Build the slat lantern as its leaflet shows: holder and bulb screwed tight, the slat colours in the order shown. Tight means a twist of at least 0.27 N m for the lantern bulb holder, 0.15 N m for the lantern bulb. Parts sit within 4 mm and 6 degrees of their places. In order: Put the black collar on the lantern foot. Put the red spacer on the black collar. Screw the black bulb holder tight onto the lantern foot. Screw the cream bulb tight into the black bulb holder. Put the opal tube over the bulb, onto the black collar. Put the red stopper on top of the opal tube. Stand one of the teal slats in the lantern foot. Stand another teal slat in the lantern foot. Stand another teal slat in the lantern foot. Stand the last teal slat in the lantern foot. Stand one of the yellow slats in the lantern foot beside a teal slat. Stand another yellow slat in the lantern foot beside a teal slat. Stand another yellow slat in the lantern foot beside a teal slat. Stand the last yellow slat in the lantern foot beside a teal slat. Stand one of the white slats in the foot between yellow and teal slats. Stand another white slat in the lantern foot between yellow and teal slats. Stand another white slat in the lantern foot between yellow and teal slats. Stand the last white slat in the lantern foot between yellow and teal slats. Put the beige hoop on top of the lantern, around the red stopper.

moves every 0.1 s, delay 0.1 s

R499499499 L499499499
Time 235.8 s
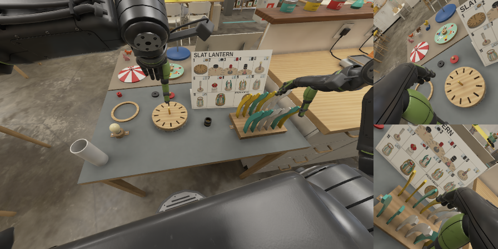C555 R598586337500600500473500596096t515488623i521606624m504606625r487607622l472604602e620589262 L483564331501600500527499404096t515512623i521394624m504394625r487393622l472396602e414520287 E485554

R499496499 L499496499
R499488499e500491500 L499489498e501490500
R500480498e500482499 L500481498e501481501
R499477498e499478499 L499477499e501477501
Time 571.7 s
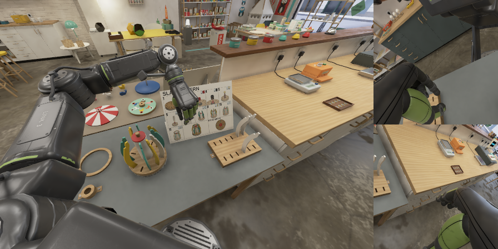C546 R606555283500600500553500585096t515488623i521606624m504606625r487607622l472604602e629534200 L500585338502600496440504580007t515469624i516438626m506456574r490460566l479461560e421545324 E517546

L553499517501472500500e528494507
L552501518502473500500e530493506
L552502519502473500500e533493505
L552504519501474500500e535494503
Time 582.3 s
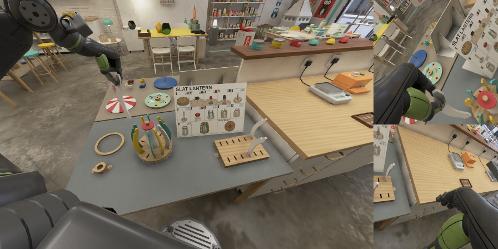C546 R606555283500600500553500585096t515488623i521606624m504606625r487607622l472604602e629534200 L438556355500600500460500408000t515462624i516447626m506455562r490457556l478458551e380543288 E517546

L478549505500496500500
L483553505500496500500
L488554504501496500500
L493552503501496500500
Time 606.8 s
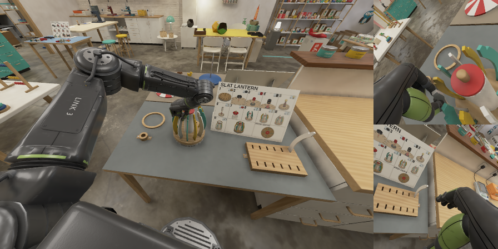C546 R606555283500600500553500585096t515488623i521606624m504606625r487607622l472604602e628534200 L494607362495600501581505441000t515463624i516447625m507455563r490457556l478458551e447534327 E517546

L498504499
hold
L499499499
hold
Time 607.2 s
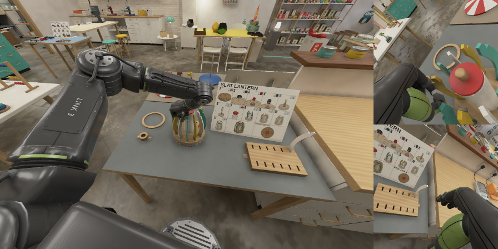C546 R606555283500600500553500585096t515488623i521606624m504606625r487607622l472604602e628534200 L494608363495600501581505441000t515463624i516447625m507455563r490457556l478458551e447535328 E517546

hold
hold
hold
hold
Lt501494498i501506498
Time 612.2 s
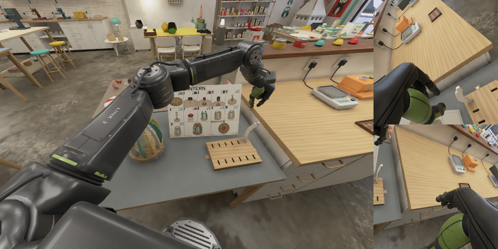C546 R605555282500600500553500585096t515488623i521606624m504606625r487607622l472604602e626534200 L573582354500600500402500478007t515469624i516438626m506456574r490460566l479461560e475542320 E517546

B507496485
hold
hold
hold
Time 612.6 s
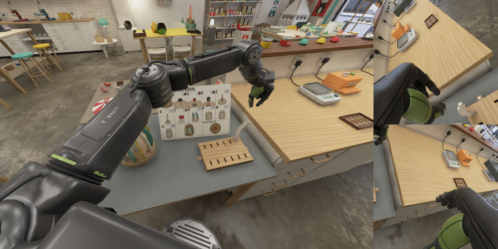C546 R605555282500600500553500585096t515488623i521606624m504606625r487607622l472604602e628534200 L572581354500600500402500478007t515469624i516438626m506456574r490460566l479461560e477541323 E517546

hold
hold
hold
hold
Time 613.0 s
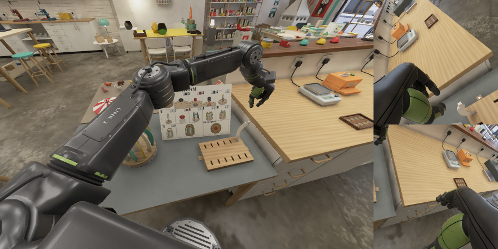C546 R606555283500600500553500585096t515488623i521606624m504606625r487607622l472604602e628534200 L573582354500600500402500478007t515469624i516438626m506456574r490460566l479461560e479542323 E517546

hold
hold
L498504499
L499511499
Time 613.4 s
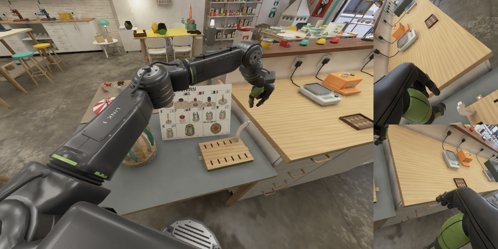C546 R605555283500600500553500585096t515488623i521606624m504606625r487607622l472604602e628534200 L573581355500600500402500478007t515469624i516438626m506456574r490460566l479461560e479542323 E517546

L499520500
L498526501
L497530501
L498529500
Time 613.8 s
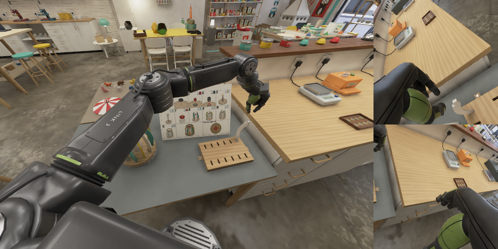C546 R605555283500600500553500585096t515488623i521606624m504606625r487607622l472604602e628534200 L573591355500600500402500478007t515469624i516438626m506456574r490460566l479461560e478546324 E517546

L498528499
L498526499
L498525500e503512500
L499522500e504509499
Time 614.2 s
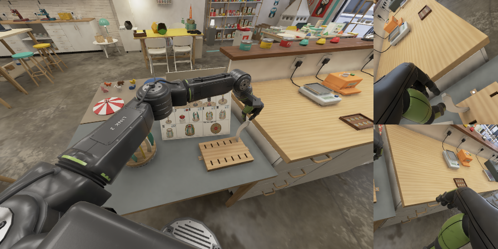C546 R605555283500600500553500585096t515488623i521606624m504606625r487607622l472604602e628534200 L573605355500600500402500478007t515469624i516438626m506456574r490460566l479461560e477555324 E517546

L499517499
L499511499t500497501i500505500
L498505499
Lt500496500i501506500
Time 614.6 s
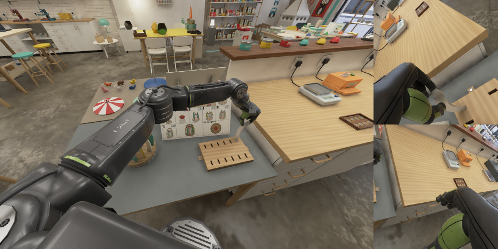C546 R605555283500600500553500585096t515488623i521606624m504606625r487607622l472604602e628534200 L573611355500600500402500478005t515468624i516440626m506456574r490460566l479461560e478557324 E517546

Lt500494500i501506500
Lt500494500i501506500
Li501505499
Lt500497499i501505498l500500499
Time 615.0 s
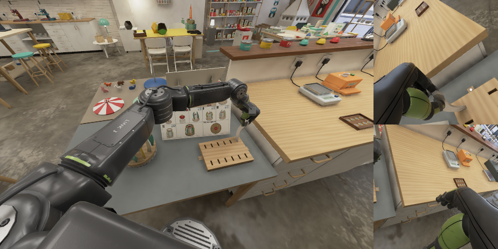C546 R605555283500600500553500585096t515488623i521606624m504606625r487607622l472604602e628534200 L573611355500600500402500478000t515463625i516445627m506456574r490460566l479461560e477557324 E517546

Lt500493497i501509497m500500498r500500498l500499498
Lt501488495i502513495m500500497r500500497l501500497
Lm500500497l501500497
Lt501487496i502514495m500500497r500500497l501499497
L498497499i502513495m500500497r500500497l501500497
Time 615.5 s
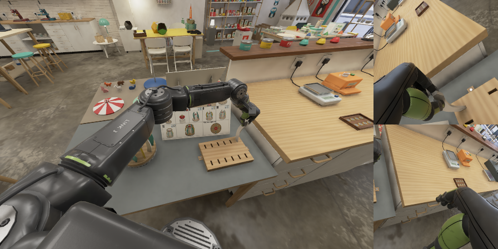C546 R605555283500600500553500585096t515488623i521606624m504606625r487607622l472604602e628534200 L573611355500600500402500478000t515463624i517447626m506456571r490460563l479461557e477557324 E517546

Lm500500497l500500498
Lm500500497r500500497l500500498
hold
L498497499t501487495m500500497r500499497l500499498
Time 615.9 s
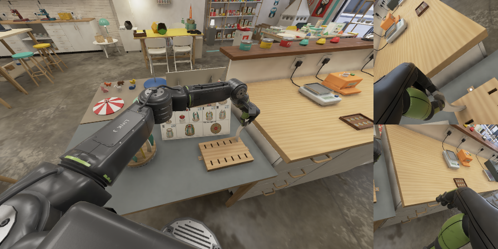C546 R605555283500600500553500585096t515488623i521606624m504606625r487607622l472604602e628534200 L572611355500600500402500478000t515463625i517447626m506456568r490460560l479461554e477557324 E517546

hold
L498494499m500500497r500499498l500499498
L498488499
L497480499
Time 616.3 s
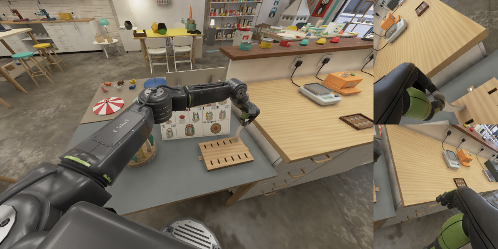C546 R605555283500600500553500585096t515488623i521606624m504606625r487607622l472604602e628534200 L572610355500600500402500478000t515463624i517447626m506456565r490459558l479460552e477557324 E517546

L495474499m500499499r499499499l500499499
L485470499500501500500
L470471500500502500500
L456474502499503501500e459485509
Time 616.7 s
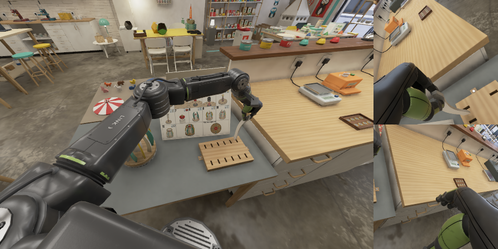C546 R605555283500600500553500585096t515488623i521606624m504606625r487607622l472604602e628534200 L570600355501600500402501479000t515462624i517447626m506455563r490458556l478458551e474552326 E517546

L448476502499504500500
L444477502499503500500t503487496r500499499
L444477502499503500500
L444477502500503501500e452493498
